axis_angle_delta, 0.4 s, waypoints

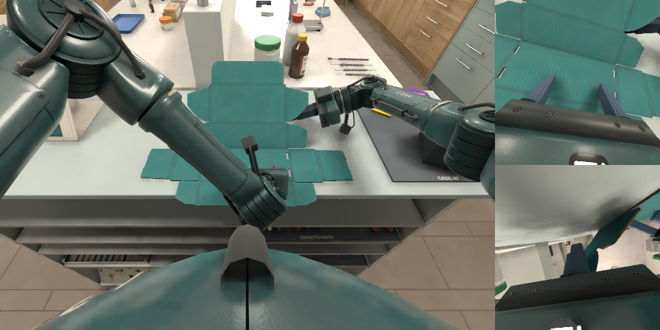R 622 -121 946, 5 92 -39, -100 5 0, 0. L 454 -23 918, 81 0 -59, 0 -100 0, 80. Base. Head 0 50. Camera 104 0 1348, 65 0 -76, 0 -100 0

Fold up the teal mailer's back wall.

right position: -1.0 1.5 1.7; rotation: -0.53 0.01 0.85 5.9; gripper: 0.3
left position: -0.2 0.2 -1.6; rotation: 0.00 1.00 -0.05 2.6
base: 0.0 0.0 0.0
